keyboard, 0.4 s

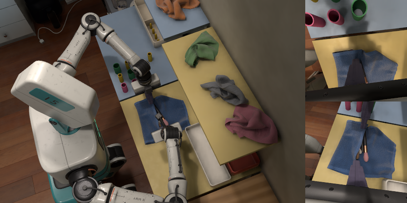R -81 1466 621, -20 87 46, 92 0 38, 0. L -137 1470 781, 6 99 -13, 92 0 38, 0. Base. Camera 1515, -8 88 47, 100 9 0

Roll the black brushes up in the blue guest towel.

R> r11 L> r8
